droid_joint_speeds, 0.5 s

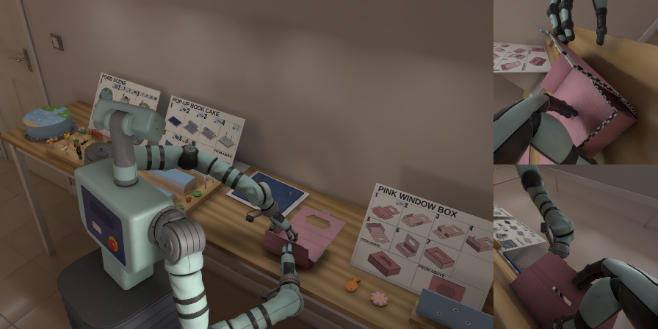R joints -9 18 21 105 133 -68 -66, 402 -299 917, 65 56 -52, 39 34 86, 52, tips 13 7 104, 18 72 105, 3 72 105. L joints 89 1 -90 55 89 -46 17, 494 -193 879, 14 13 -98, -33 94 7, 81, tips 13 11 103, 18 -81 106, 4 -90 105. Torso joints 279. Base. Camera -462 -1014 2043, 57 60 -56, 72 -69 -1

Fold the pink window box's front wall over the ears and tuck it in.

[0.00, 0.00, 0.00, 0.00, 0.00, 0.00, 0.00, 0.34, 0.000, 0.000, 0.000, 0.000, 0.000, 0.000, 0.001, 0.003, -0.001, -0.13, -0.08, 0.30, -0.35, 0.50, -0.20, -0.49, 0.01, 0.000, 0.000, 0.000, 0.000, -0.002, -0.002, 0.000, 0.000, 0.000, 0.000, 0.000, 0.000, 0.000]
